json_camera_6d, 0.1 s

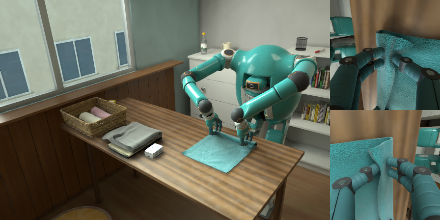R 305 121 1569, 40 60 70, 53 -77 35, 11, tips 0 -17 144, 12 10 146, -12 11 146. L 446 163 1445, 41 59 70, -52 78 -35, 12, tips 0 21 144, 12 -9 146, -12 -8 146. Base. Camera 1557, -6 -91 -40
{"right": {"position": [0.305, 0.121, 1.569], "rotation": [-0.745, -0.231, 0.626, 0.534, -0.769, 0.352], "gripper": 0.011, "thumb": [0.000, -0.017, 0.144], "index": [0.012, 0.010, 0.146], "middle": [-0.012, 0.011, 0.146]}, "left": {"position": [0.446, 0.163, 1.445], "rotation": [0.748, 0.223, -0.625, -0.523, 0.777, -0.350], "gripper": 0.012, "thumb": [0.000, 0.021, 0.144], "index": [0.012, -0.009, 0.146], "middle": [-0.012, -0.008, 0.146]}, "base": [0.000, 0.000, 0.000]}

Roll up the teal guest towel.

{"right": {"position": [0.303, 0.123, 1.567], "rotation": [-0.743, -0.233, 0.627, 0.595, -0.660, 0.459], "gripper": 0.047, "thumb": [0.000, -0.033, 0.145], "index": [0.012, 0.031, 0.146], "middle": [-0.012, 0.031, 0.146]}, "left": {"position": [0.444, 0.166, 1.442], "rotation": [0.749, 0.224, -0.624, -0.583, 0.671, -0.459], "gripper": 0.046, "thumb": [0.000, 0.032, 0.146], "index": [0.012, -0.032, 0.147], "middle": [-0.012, -0.030, 0.147]}, "base": [0.000, 0.000, 0.000]}
